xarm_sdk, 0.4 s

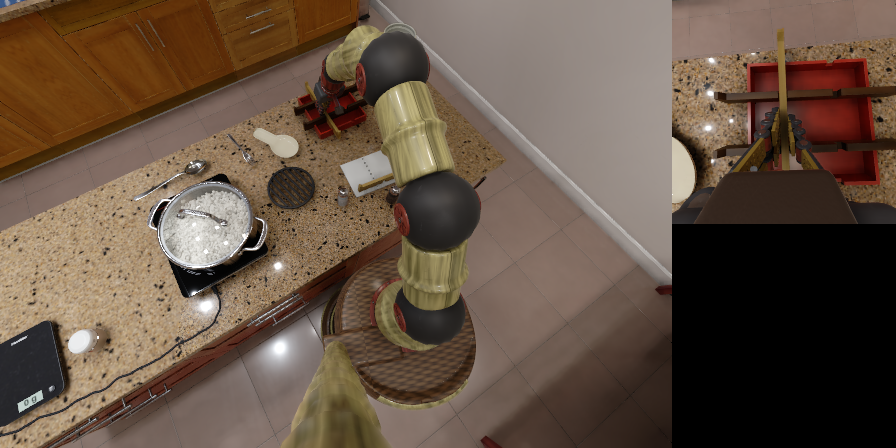R 826 112 47, 39 13 -91, 33 -94 0, 10. Base. Camera 36 184 853, 35 -6 -93, -15 -99 0
arm.set_servo_cartesian([826.5, 112.2, 47.4, 179.9, -24.2, 19.4])
arm.set_gripper_position(63)
base.move(0.0, 0.0, 0.0)

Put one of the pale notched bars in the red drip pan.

arm.set_servo_cartesian([827.0, 112.8, 47.4, 179.9, -24.1, 19.4])
arm.set_gripper_position(162)
